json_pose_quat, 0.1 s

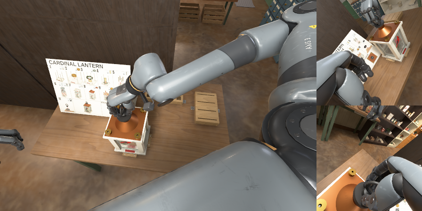R 410 -14 1126, 0 2 -100, 38 93 2, 14, tips 17 32 123, 25 62 124, 6 64 125, -14 43 56. L 385 329 1168, -1 1 -100, -50 87 1, 45, tips 17 -16 123, 26 -77 125, 6 -77 125, -13 -40 66. Base. Head -23 57. Camera 114 -27 1594, 50 -21 -84, -39 -92 0
{"right": {"position": [0.410, -0.014, 1.126], "rotation": [0.000, 0.192, 0.981, 0.009], "gripper": 0.014, "thumb": [0.017, 0.032, 0.123], "index": [0.025, 0.062, 0.124], "middle": [0.006, 0.064, 0.125], "ring": [-0.014, 0.043, 0.056]}, "left": {"position": [0.385, 0.329, 1.168], "rotation": [0.002, 0.258, -0.966, -0.003], "gripper": 0.045, "thumb": [0.017, -0.016, 0.123], "index": [0.026, -0.077, 0.125], "middle": [0.006, -0.077, 0.125], "ring": [-0.013, -0.040, 0.066]}, "base": [0.000, 0.000, 0.000], "head": [-0.401, 1.001]}

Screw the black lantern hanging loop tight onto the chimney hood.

{"right": {"position": [0.412, -0.014, 1.128], "rotation": [0.002, 0.205, 0.979, 0.009], "gripper": 0.000, "thumb": [0.021, 0.067, 0.106], "index": [0.024, 0.044, 0.117], "middle": [0.006, 0.042, 0.114], "ring": [-0.013, 0.043, 0.056]}, "left": {"index": [0.027, -0.077, 0.125]}}
